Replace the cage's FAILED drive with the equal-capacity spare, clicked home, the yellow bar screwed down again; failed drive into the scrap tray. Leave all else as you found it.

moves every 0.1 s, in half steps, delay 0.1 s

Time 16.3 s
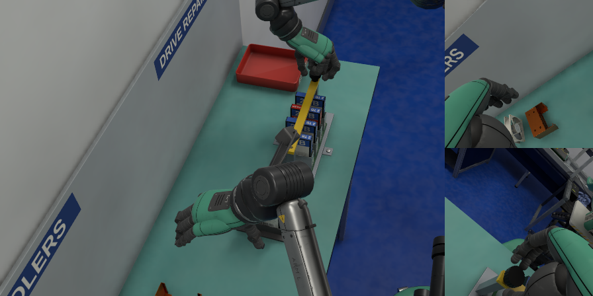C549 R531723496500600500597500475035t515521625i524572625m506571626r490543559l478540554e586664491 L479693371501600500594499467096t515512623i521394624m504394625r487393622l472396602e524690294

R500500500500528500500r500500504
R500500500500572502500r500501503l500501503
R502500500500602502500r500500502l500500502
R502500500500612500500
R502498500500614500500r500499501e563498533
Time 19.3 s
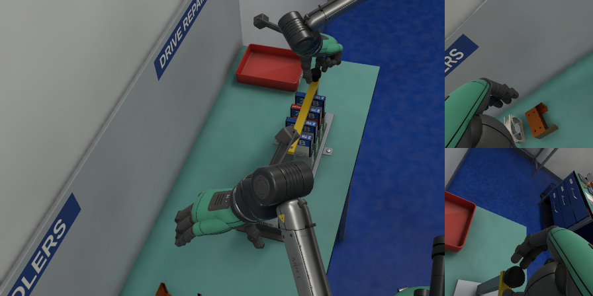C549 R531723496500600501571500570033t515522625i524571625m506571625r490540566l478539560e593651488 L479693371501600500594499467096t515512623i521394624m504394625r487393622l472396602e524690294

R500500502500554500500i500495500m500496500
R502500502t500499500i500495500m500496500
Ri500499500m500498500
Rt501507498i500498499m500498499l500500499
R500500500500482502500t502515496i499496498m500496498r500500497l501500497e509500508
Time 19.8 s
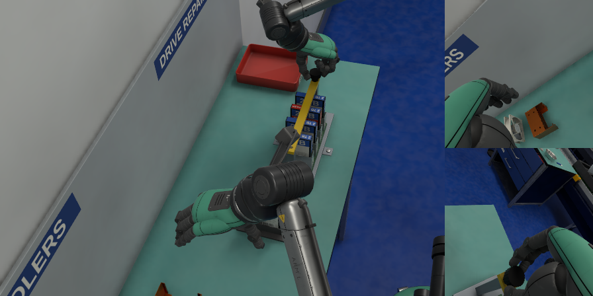C549 R531723496500600500594500533024t515525624i524565626m507565625r490540566l478539560e587654486 L479693371501600500594499467096t515512623i521394624m504394625r487393622l472396602e524690294

R500500500500442500500t502520495i499493498m499494497
R502498500500406500500t501518495m499493497r500500497l501501497
R502498502500390500500t501516496i499492498r500500497l501500497
R502498502500388500500r500500497l500500498
R502498502500388500500r500500497l500500498
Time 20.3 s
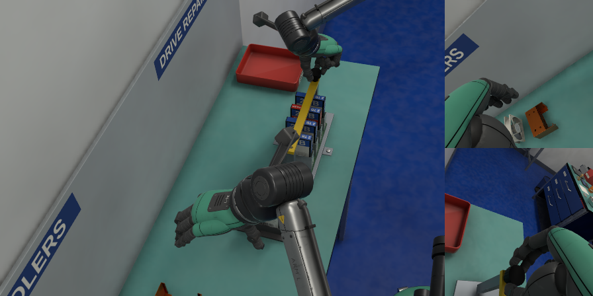C549 R531723496500600500561500579020t516529624i524565625m506564625r490540562l479540556e595650489 L479694371501600500594499467096t515512623i521394624m504394625r487393622l472396602e524689294

R502500500498388500500e594516543
R502500500498388500500r500501497l500501498
R500500500500388500500
R500500500500388500500
R500500500500390500500t499516495r499501499l500501499
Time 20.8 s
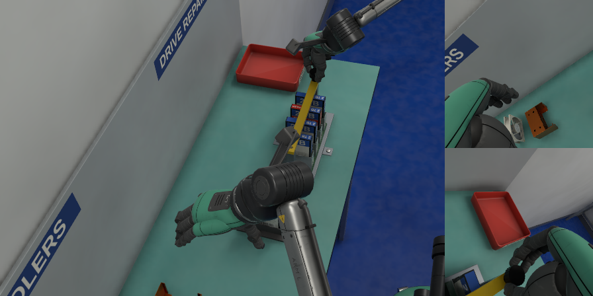C549 R531723496500600500455500589020t516529624i524565625m506564624r490540557l479540552e625660501 L479693371501600500594499467096t515512623i521394624m504394625r487393622l472396602e524690294

R500500500498390502500
R500500500498392500500
R500500500500398500500r500502499l500501499
R500500500500402500500
R500500500500402500500
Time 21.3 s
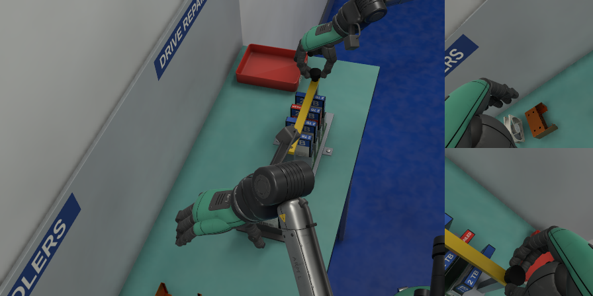C549 R532723496500600500403500524020t515529624i524565625m505564625r490542557l478542551e639678505 L479693371501600500594499467096t515512623i521394624m504394625r487393622l472396602e524690294

R500500500500400500500
R500500500500400500500e459466500
R500500500500398500500
R500500500500396502500
R500500500498390502500
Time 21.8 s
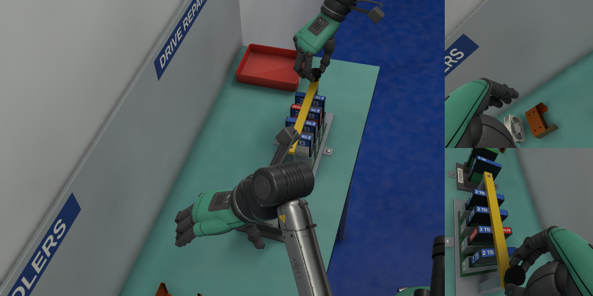C549 R531723497500600501426501432020t515529624i524565625m505564624r490543556l478542551e627671505 L479693371501600500594499467096t515512623i521394624m504394625r487393622l472396602e524690294

R500500498498388500500
R500500498500386498500
R500498498500386498500
R500498498500386498500
R500498498500386498500
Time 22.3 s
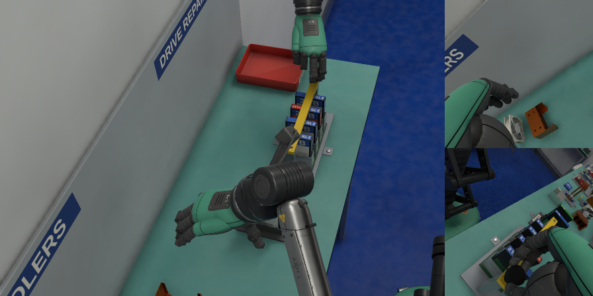C549 R531723497499600500507500400020t515529624i524565625m505564625r490543556l478542551e605667501 L479693371501600500594499467096t515512623i521394624m504394625r487393622l472396602e524690294

R502498498500386498500
R502498498500386498500
R502498498502386498500e459482468
R502498498502406498500t499508498i499495499m500497499
R502498498503448496500t500501500i500499500m500499500
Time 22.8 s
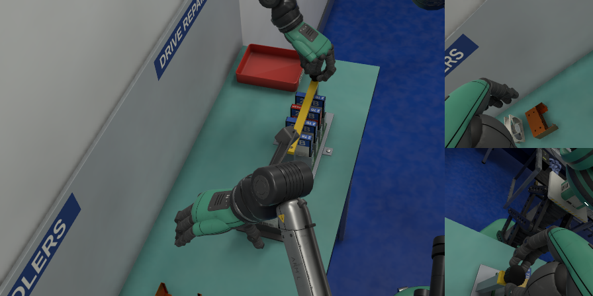C549 R531723496499600499592501462020t516529624i524565625m505564624r490543556l478542551e587664491 L479694371501600500594499467096t515512623i521394624m504394625r487393622l472396602e524690294

Rt500499500i500501500m500501500
Rt499499500i500502500m500502500
Rt499499500i500502500m500503500
Rt499498500i500503500m500503500
Rt499494500i500505500m500505500r500499502l500499501
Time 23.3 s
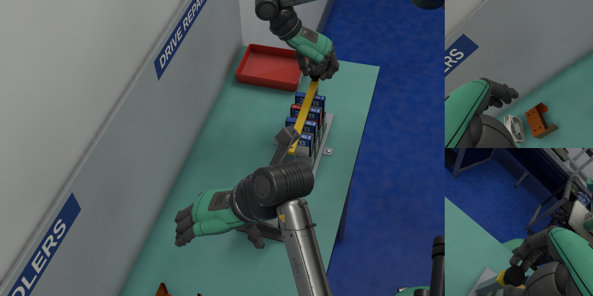C549 R531723496500600500597500475025t516526624i524567625m505566625r490543556l478542551e586664491 L479693371501600500594499467096t515512623i521394624m504394625r487393622l472396602e524690294

Rr500498506l501498505
Rt500497500r500499505l501497504
Rm501502501r500499503l501499505
R500498500500520502500r500500502l500500503e502496500
R500500500500562502500r500500502l500500503
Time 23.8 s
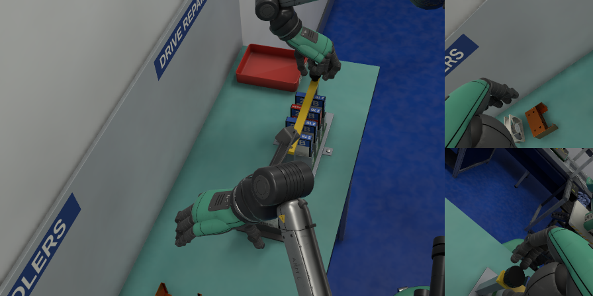C549 R531723496500600500597500475035t515521624i524572625m506572625r490541561l479539556e586664491 L479693371501600500594499467096t515512623i521394624m504394625r487393622l472396602e524690294

R502500500502598500500r500500502
R502502502500612500500r500500502
R502498502500614500500r500500502l501500501
R502498500500612502500
R502498498500612502500r500499501
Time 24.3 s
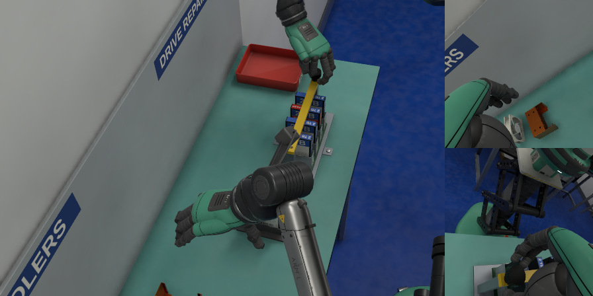C549 R531723497500600501541501409036t515521624i524572625m506572626r490541565l479539559e599666498 L479693371501600500594499467096t515512623i521394624m504394625r487393622l472396602e524690294

R502498498500614502500r500499501
R500498498500614502500e611502526
R500498500500612502500
R500498500500610502500
R500500498500608502500
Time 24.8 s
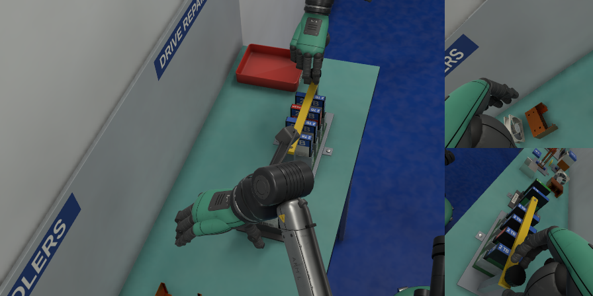C549 R531723497501600501444501417036t515521624i524572625m506572626r490540566l479539559e626668504 L479693371501600500594499467096t515512623i521394624m504394625r487393622l472396602e524690294

R501500496500602502500
R499498496500598502500
R497496495502594502500e538490491
R498496498502592500500
R500498500500592500500
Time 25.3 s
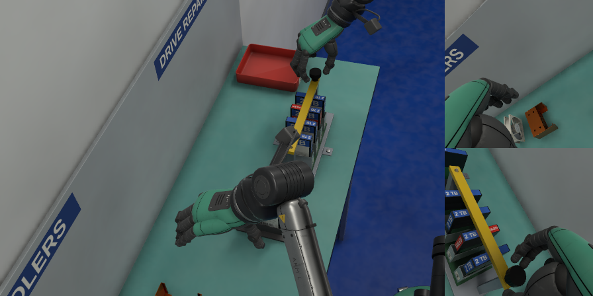C549 R531723496500600500400500492036t515521624i524572625m506572626r490540566l479539559e639668503 L479693371501600500594499467096t515512623i521394624m504394625r487393622l472396602e524690294

R500500500500592500500
R500500500500592500500e462434476
R500498500500596500500e447452481
R500498502500602500500
R500498502502608500500
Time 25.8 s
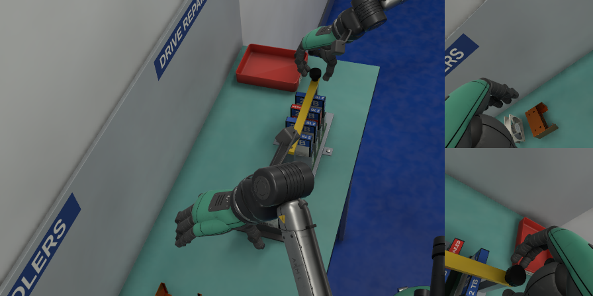C549 R532723496500600500428500569036t515521624i524572625m506572626r490540566l479539559e628650496 L479693371501600500594499467096t515512623i521394624m504394625r487393622l472396602e524690294

R498498500502612500500e395460465
R498498498502614500500e398506490
R498500500500614500500e404534502
R502502502498614500500e411534495
R502502502498612500500
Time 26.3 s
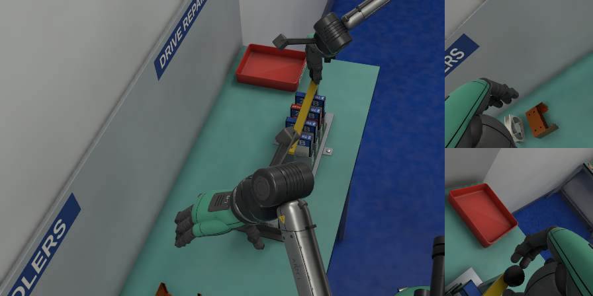C549 R531723496499600501510499600036t515521624i524572625m506572626r490540566l479539559e607648492 L479693371501600500594499467096t515512623i521394624m504394625r487393622l472396602e524689294

R500498500500612500500t500503500i500497500m500497500
R500498498500612500500t500505500i500495500m500494500
R500500498500606500500t500505500i500495500
R500500500500570500500t500505500i500494500m500494500
R500500502500528500500t500504500i500495500m500494500
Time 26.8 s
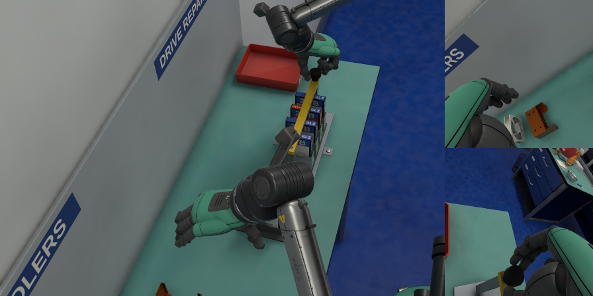C549 R531723496500600500592500539025t515526624i524567626m506567626r490540566l479539559e588654486 L479693371501600500594499467096t515512623i521394624m504394625r487393622l472396602e524690294

R502498502500506500500t500504500i500499500m500494500
Rt501505498i499497499m500497498
R500500500500494500500t501512496i499495498m500495497r500500498l500500498
R500500500500458500500t502518494i499492497m499493496r500500497e518496510
R502498500500416500500t502517495i499492498r500500497l501500497
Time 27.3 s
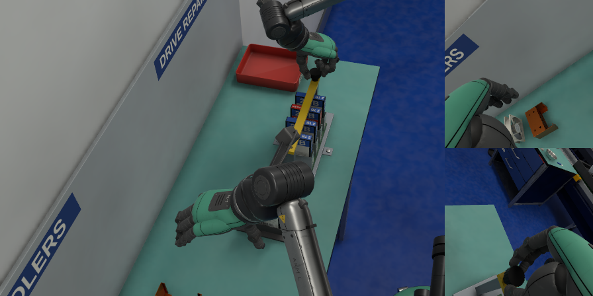C549 R531723496500600500593500537020t515528624i524564625m507564625r490540565l479539558e589654487 L479693371501600500594499467096t515512623i521394624m504394625r487393622l472396602e524690294

R502498500500394502500m500492497r500500497
R502498500500388500500r500500497l501500498
R500498500500388500500r500500497l500500498
R500498500500388500500
R500498500498388500500t500517495r500501497l500500498
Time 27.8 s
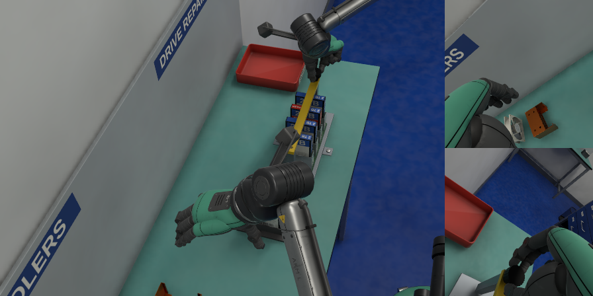C549 R531723496500600500532500595020t516529624i524564625m507563625r490540561l479540555e602651492 L479693371501600500594499467096t515512623i521394624m504394625r487393622l472396602e524690294

R500500500498388500500
R500500500500388500500r500501498l500501498
R500500498500388500500
R500500498500390500500e592606532
R500500498500392500500r499501499l500501499
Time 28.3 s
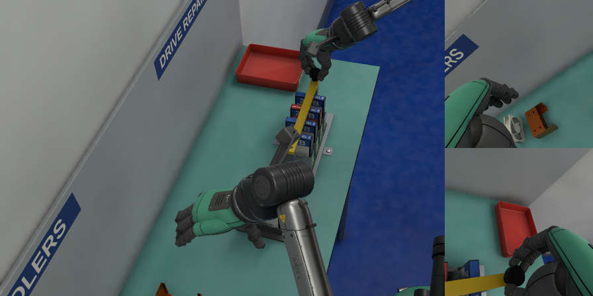C549 R531723496500600500437500577020t515529624i524564625m507564625r490541558l479540552e629663503 L479693371501600500594499467096t515512623i521394624m504394625r487393622l472396602e524690294

R500500498500394500500
R500500498498396500500
R500500498498398500500r500502499
R500500498500400500500
R502500500500400500500
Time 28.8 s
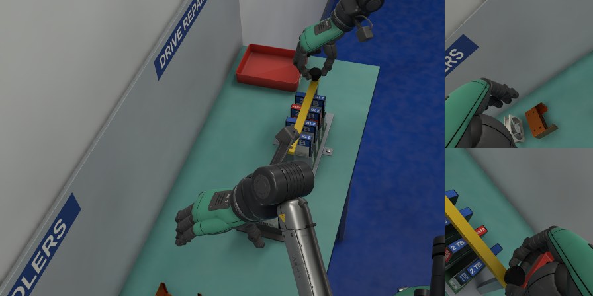C549 R531723496500600500400500494020t514529624i524563625m507564625r490542556l478541551e639680505 L479693371501600500594499467096t515512623i521394624m504394625r487393622l472396602e524690294

R502500500500400500500
R500500500500398500500
R500500498500392500500
R500500498498388500500
R500500498498386500500
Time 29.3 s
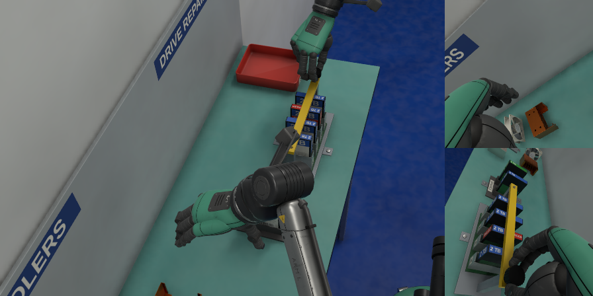C549 R531723496500600501453501412019t515529624i524564625m507564625r490543556l478541551e618668504 L479693371501600500594499467096t515512623i521394624m504394625r487393622l472396602e524690294

R502500498500386500500
R502498498500388500500
R502498500500388500500
R502498500500386498500
R502498500502386498500
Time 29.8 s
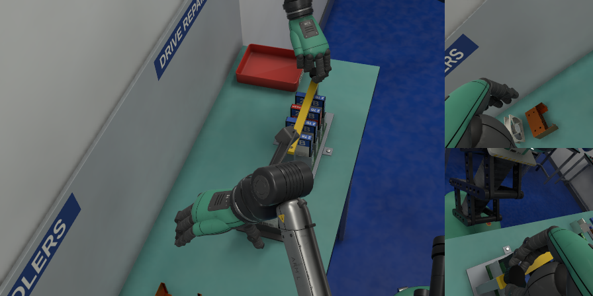C549 R531723496499600500541500409020t515529624i524564625m507564625r490543556l478541551e597667498 L479693371501600500594499467096t515512623i521394624m504394625r487393622l472396602e524690294

R502498500502388500500
R502498500502398500500t501511497i499494498m499494498e473474472
R502498500502436498500t500503499i500498499m500498499
Rt499500500i500501500m500501500
Rt499499500i500501500m500502500
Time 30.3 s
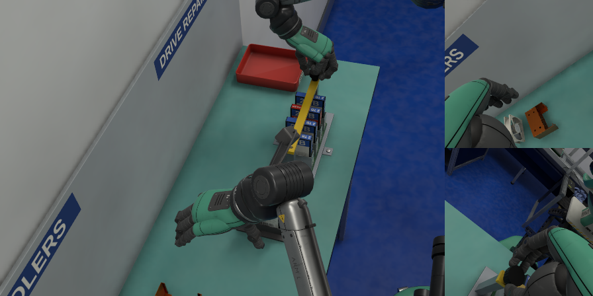C549 R531723496500600500596500473021t516528624i524564625m506563625r490543556l478541551e586663490 L479693371501600500594499467096t515512623i521394624m504394625r487393622l472396602e524690294

Rt499499500i500502500m500502500
R500498500500500500500t499498500i500503500m500503500
Rt500494500i500507500m500507500r500499502l500499502
R500500500r500497503
Rt500497500r500498506l501498505
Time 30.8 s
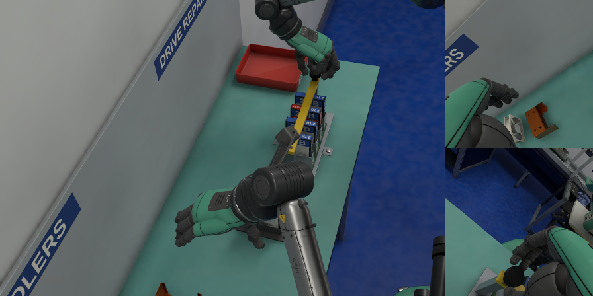C549 R531723496500600500597500475034t515522624i524571625m506571625r490542558l478541553e586663490 L479693371501600500594499467096t515512623i521394624m504394625r487393622l472396602e524690294

Rr500499505l501499503
R502500500500510500500i499500500
R502500500500550502500r500500502l500500502
R500500500502590502500r500500502
R502498502500608500500r500500502
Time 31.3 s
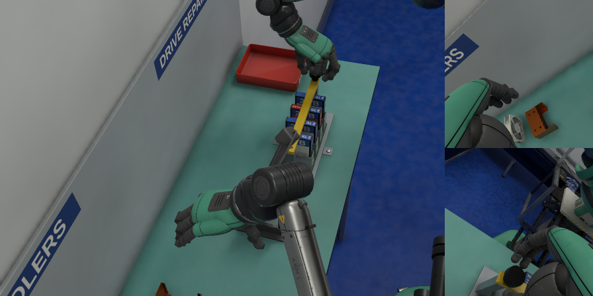C549 R531723496499600500588501453036t515521624i523572625m506572625r490540563l478539557e587664491 L479693371501600500594499467096t515512623i521394624m504394625r487393622l472396602e524690294

R502500502500612500500r500500502l500500502
R502500500500614500500r500500502
R502498498500614502500e589492536
R502496498500612502500l501500501
R502498500500612502500
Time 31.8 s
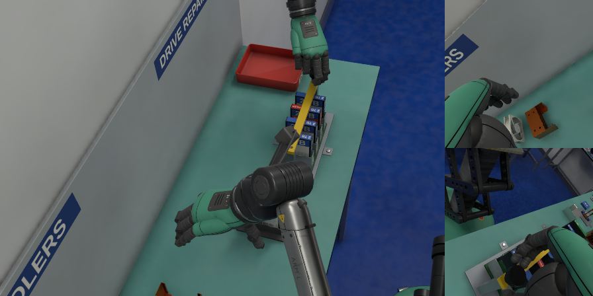C549 R531723496500600501498501400036t515521624i523572625m506572625r490540566l478539559e607664501 L479693371501600500594499467096t515512623i521394624m504394625r487393622l472396602e524690294

R500500500500614502500
R500500500500614502500
R500498498500610502500
R501498496502606502500
R499498496502602502500
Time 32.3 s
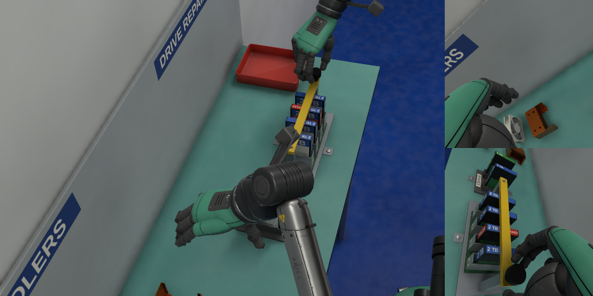C549 R532723497501600500420501440036t515521624i523572625m506572625r490540566l479539560e629668504 L479693371501600500594499467096t515512623i521394624m504394625r487393622l472396602e524690294

R497498495500596502500e543488490
R498498498500592502500
R500496500500590500500
R502498500500588500500
R500498500500590500500
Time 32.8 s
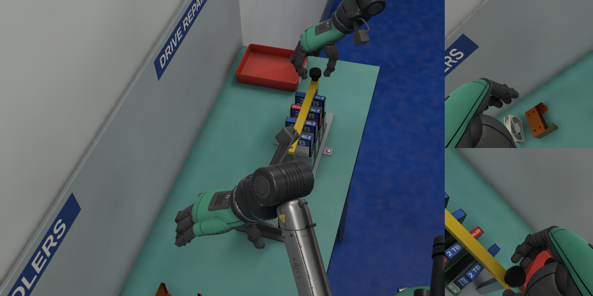C549 R531723496500600500404500528036t515521624i523572625m506572625r490540566l479539560e638657499 L479693371501600500594499467096t515512623i521394624m504394625r487393622l472396602e524690294

R500500500500594500500e444424463
R500498500502600500500
R498500500502606500500e412460473
R496498499500610500500e405498494
R498500500500614500500e407528508
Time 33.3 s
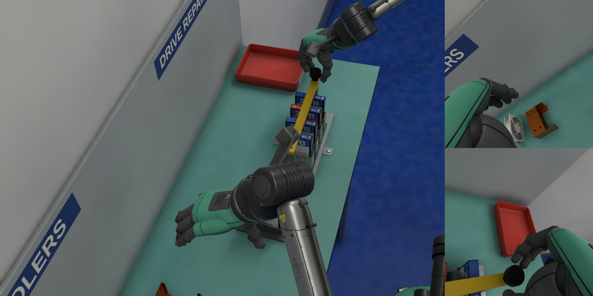C549 R531723496500600500463499593036t515521624i523572625m506572625r490540566l479539560e618644491 L479693371501600500594499467096t515512623i521394624m504394625r487393622l472396602e524689294

R502500502500614500500e405536504
R502502500500614500500e410528493
R500498500500614500500e417528488
R500498498500612500500m500499500
R502500500498612500500t500505500i500495500m500495500
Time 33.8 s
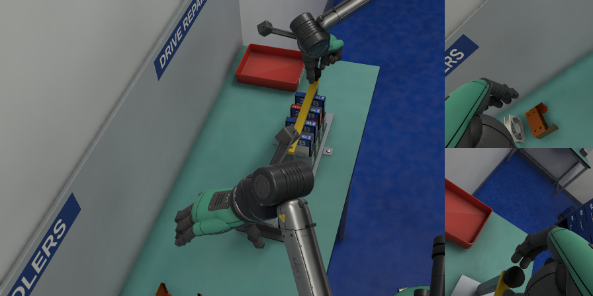C549 R531723496500600501552499585036t515521624i523572625m506572625r490540566l479539560e600650491 L479693371501600500594499467096t515512623i521394624m504394625r487393622l472396602e524689294

R500500500500612500500m500495500
R500500502500584500500t500504500i500495500m500495500
R500500502500540500500t500504500i500495500m500495500
Rt500504500i500495500m500495500
Rt500504500i500495500m500500499
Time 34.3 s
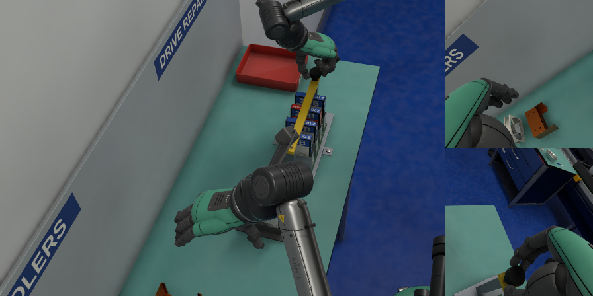C549 R531723496500600500594500533023t515527624i523565625m506566626r490540566l479539560e588655487 L479693371501600500594499467096t515512623i521394624m504394625r487393622l472396602e524690294

Rt500504499i500499499m500498499
R500500500500470500500t501510497i499496498m500495498r500500497l500500498
R502500500500426500500t501512497i499495498m500493498e534488515
R502498500500398502500m500494498r500500497l501500497
R502498500500388500500t500512497i499494499m500494498r500500497
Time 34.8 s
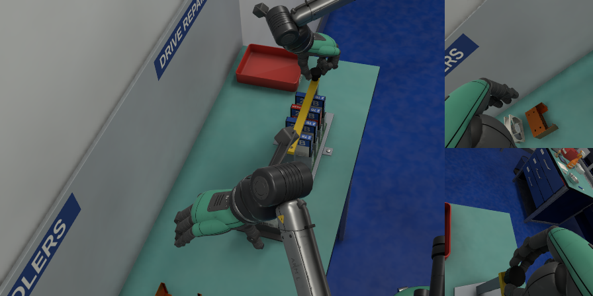C549 R531723496500600500578500563021t516528624i523564625m506564625r490540564l479539558e591653488 L478694371501600500594499467096t515512623i521394624m504394625r487393622l472396602e524690294

R500498500500386500500t500514496i499493498m500493498r500500497l501500497
R500500500498386500500t500516495r500500497
R500500498498386500500t500517495i499492498m500493497r500500497l500500498
R502500498500386500500l500500498
R502500500500388500500m499492497r500501497l500500498
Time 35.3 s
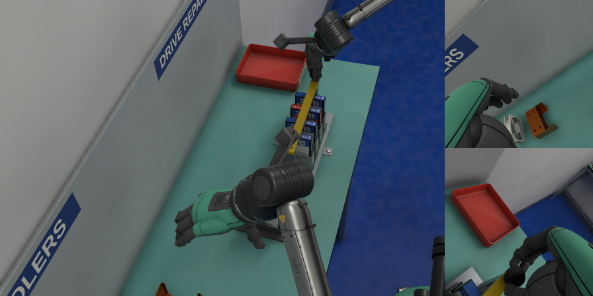C549 R531723496500600500486500599020t515529624i524564625m506564625r490540559l479539554e611653496 L479693371501600500594499467096t515512623i521394624m504394625r487393622l472396602e524690294

R502500500500388500500
R500500498498388500500e595608535
R500500498498390500500m500492497r499501499l500501499
R502500500498394500500
R502500500498398500500
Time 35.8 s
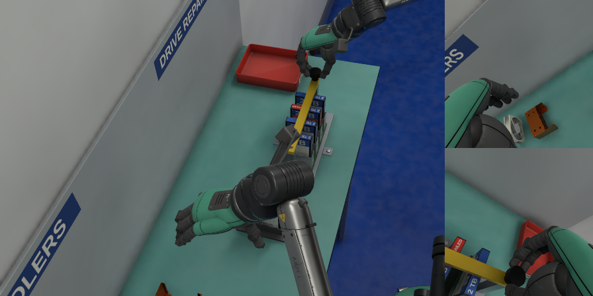C549 R531723496500600500409500541020t515529624i523564625m506564625r490541557l479540552e636674505 L479693372501600500594499467096t515512623i521394624m504394625r487393622l472396602e524689294

R500500500498400500500r500501499l500501499
R502500500500400500500
R502502500500400500500
R502502502500396500500
R502500502498394500500
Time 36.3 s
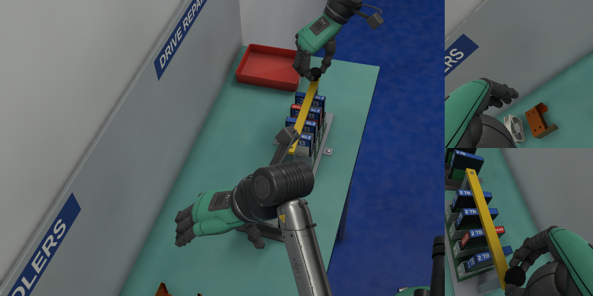C549 R531723496500600501416501446020t514529624i523563625m506564625r490542556l478541551e633674505 L479693371501600500594499467096t515512623i521394624m504394625r487393622l472396602e524689294

R500500500498390500500
R500500500498386500500
R500500500500384500500
R500500500500388500500
R500498498500422498500
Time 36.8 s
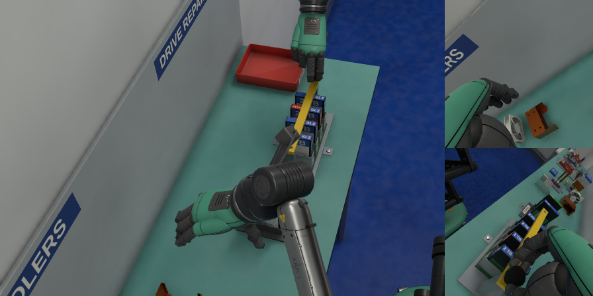C549 R531723496499600500500500400020t514529624i524563625m506564625r490542556l478541551e608667502 L479693371501600500594499467096t515512623i521394624m504394625r487393622l472396602e524689294

R500494498500464498500
R502492500
R502492500
R500494500t502513496i499493498m500494498r500501500l500501500
hold
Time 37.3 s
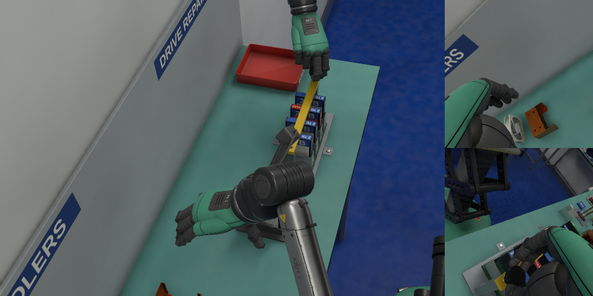C549 R531721496499600500516500401020t514529624i524563625m506564625r490543556l478541551e603666500 L479693371501600500594499467096t515512623i521394624m504394625r487393622l472396602e524689294

hold
Rt501512497i499494498
Rt501511497i499495498m500495498
hold
R502496500
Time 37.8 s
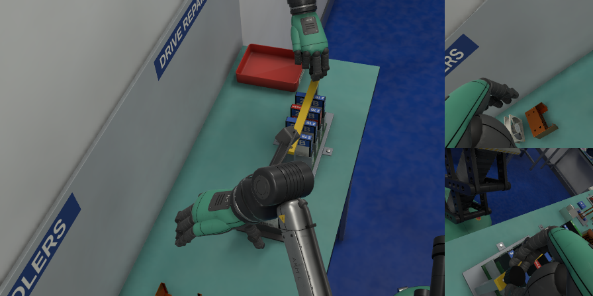C549 R531721496499600500516500401020t515528624i524564625m506564625r490543556l478542551e603666500 L479693371501600500594499467096t515512623i521394624m504394625r487393622l472396602e524690294

R502490500
R500488500500518500500
R500490500500560500500
R498492500500582500500
R493486503500560500500t502513497i499493498m500494498
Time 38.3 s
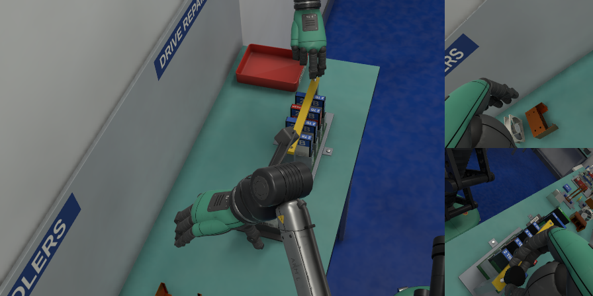C549 R531719496500600501489501401020t515528624i524564625m506564625r490543556l478542551e608666501 L478694371501600500594499467096t515512623i521394624m504394625r487393622l472396602e524690294

R482484509500532500500t502514496m500493497
R462494517500526500500
R449506523500532500500
R446510526500536502500t501515496i499492498
R448508529502538502500t501516496m500493498
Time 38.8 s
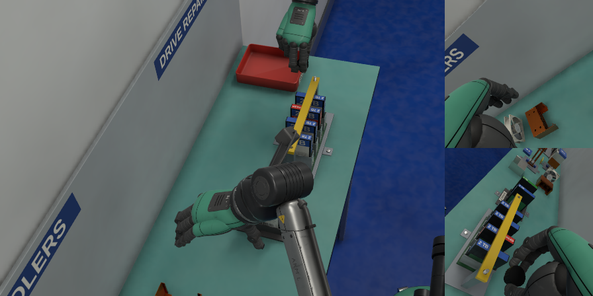C549 R521718501500600500453500412020t515529624i524563625m506564625r490543556l478542551e609666502 L479694371501600500594499467096t515512623i521394624m504394625r487393622l472396602e524690294

R448508527502538500500
R450508525500538500500t502516495
R453514523500536502500
R457520522502536502500
R466528516502538500500
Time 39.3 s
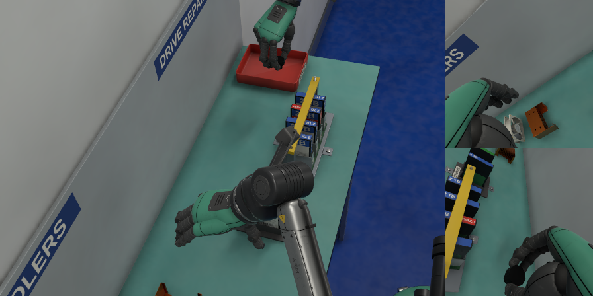C549 R510721507500600500429500430020t515529624i524564625m506565626r490543556l478542551e603666500 L479693371501600500594499467096t515512623i521394624m504394625r487393622l472396602e524689294

R475534513502538500500
R484542509502536502500
R491548504500536502500
R498554502500538500500
R500556500500538500500i498491497m500491497
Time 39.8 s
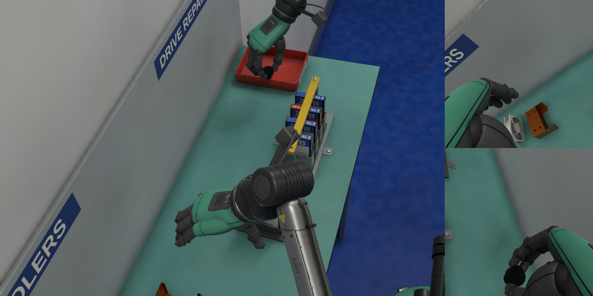C549 R504732510500600500409500458020t515529624i524564625m506565626r490543556l478542551e603667500 L479693371501600500594499467096t515512623i521394624m504394625r487393622l472396602e524690294

R500558498502536500500
R502558500502536500500
R502558500502536502500
R502556500500532502500
R500548498500522500500
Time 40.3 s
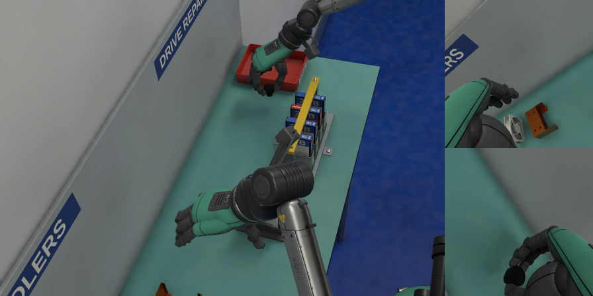C549 R504747510500600500401500490020t515529624i524563625m507564626r490543556l478542551e603665500 L479693371501600500594499467096t515512623i521394624m504394625r487393622l472396602e524690294

R500538498500514500500
R500524500
R500514500t501510498i499495499m499495498
Rt500502500i500499500m500499500
Rt500499500i500501500m500501500
